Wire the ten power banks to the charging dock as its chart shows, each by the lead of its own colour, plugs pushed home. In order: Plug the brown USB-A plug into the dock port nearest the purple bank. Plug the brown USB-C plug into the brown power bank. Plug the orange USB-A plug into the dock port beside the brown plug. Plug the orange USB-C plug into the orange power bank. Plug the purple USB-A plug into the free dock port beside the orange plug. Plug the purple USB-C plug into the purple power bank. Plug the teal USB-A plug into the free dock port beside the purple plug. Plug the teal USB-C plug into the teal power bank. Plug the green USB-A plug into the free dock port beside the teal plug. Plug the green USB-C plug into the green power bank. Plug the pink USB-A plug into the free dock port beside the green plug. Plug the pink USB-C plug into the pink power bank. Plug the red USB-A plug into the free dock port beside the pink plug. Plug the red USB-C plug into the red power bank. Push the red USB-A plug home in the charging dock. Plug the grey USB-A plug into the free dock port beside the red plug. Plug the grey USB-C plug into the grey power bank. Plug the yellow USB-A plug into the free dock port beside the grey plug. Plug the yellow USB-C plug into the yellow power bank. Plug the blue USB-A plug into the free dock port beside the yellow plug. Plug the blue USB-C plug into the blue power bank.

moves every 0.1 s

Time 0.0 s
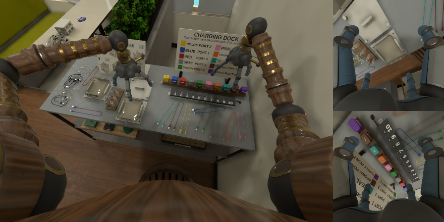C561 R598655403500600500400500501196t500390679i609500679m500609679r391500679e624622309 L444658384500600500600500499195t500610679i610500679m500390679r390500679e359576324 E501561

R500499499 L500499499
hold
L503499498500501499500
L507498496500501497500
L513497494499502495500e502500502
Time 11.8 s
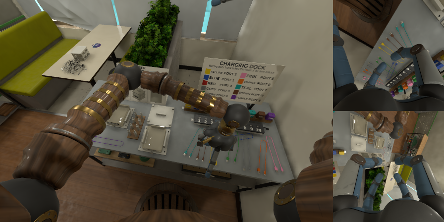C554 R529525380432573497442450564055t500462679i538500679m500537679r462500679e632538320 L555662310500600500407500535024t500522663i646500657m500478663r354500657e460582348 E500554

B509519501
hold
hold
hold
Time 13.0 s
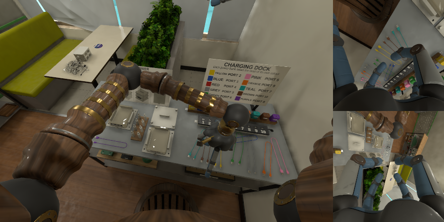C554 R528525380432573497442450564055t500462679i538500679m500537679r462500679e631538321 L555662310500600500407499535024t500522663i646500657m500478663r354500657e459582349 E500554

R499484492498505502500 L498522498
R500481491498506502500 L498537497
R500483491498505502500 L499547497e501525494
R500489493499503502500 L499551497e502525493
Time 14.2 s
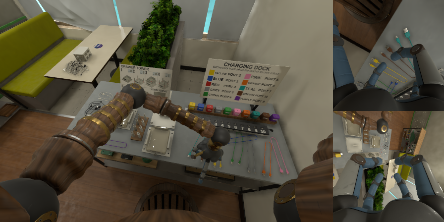C554 R529517377429571500450450571055t500462679i538500679m500537679r462500679e632535318 L555702310500600500406500535024t500522663i646500657m500478663r354500657e460604343 E500554

hold
hold
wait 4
R497499497 L498499498
R496498496
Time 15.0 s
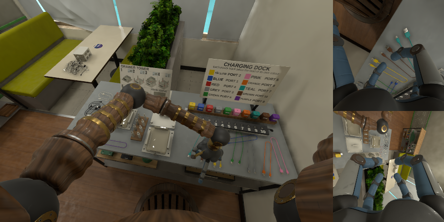C554 R529517377429571500450450571055t500462679i538500679m500537679r462500679e632535318 L555702310500600500406500535024t500522663i646500657m500478663r354500657e460604343 E500554

L498499499
R498499498
hold
hold
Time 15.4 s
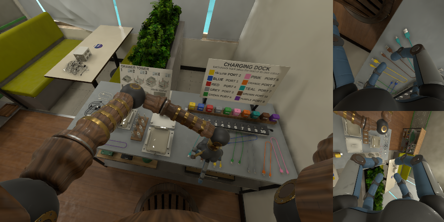C554 R529517376429571500450450571055t500462679i538500679m500537679r462500679e632535318 L554702309500600500406500535024t500522663i646500657m500478663r354500657e460604343 E500554

L499505498
L498513497
L497521495e502508496
L497525495
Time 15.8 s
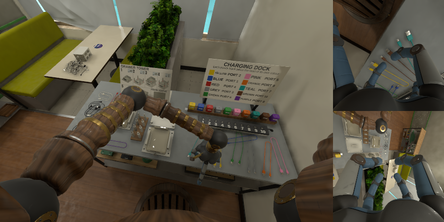C554 R529517376429571500450450571055t500462679i538500679m500537679r462500679e632535318 L554709308500600500406500535024t500522663i646500657m500478663r354500657e460607342 E500554

L497525496
L498522497
L499516498
L499511498
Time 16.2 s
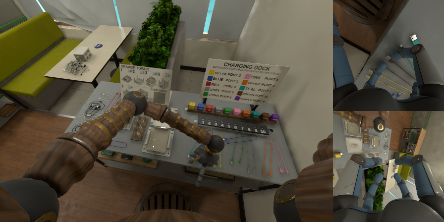C554 R529517376429571500450450571055t500462679i538500679m500537679r462500679e632535318 L553717308500600500406500535024t500522663i646500657m500478663r354500657e461612339 E500554

L499507499
L499504500
hold
L498501499
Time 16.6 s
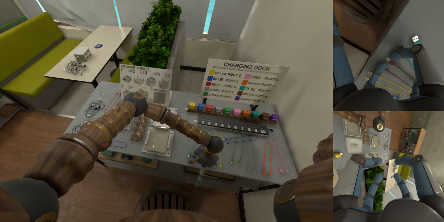C554 R529517376429571500450450571055t500462679i538500679m500537679r462500679e632535318 L553720308500600500406500535023t500522663i646500657m501479662r354500657e461613339 E500554

hold
Lm499498502
hold
Lm499497502
Lt500497500m499501502
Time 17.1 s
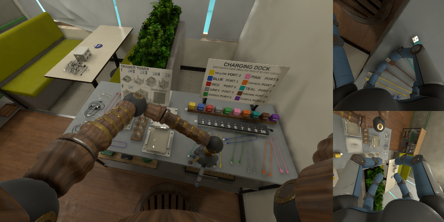C554 R529517376429571500450450571055t500462679i538500679m500537679r462500679e632535318 L553720308500600500406500535022t500522663i646500657m501480662r354500657e460613339 E500554

Lt500495500m499503501
Lt500495500m499504501
Lt500495500m499504501
Lt500495500m499505500
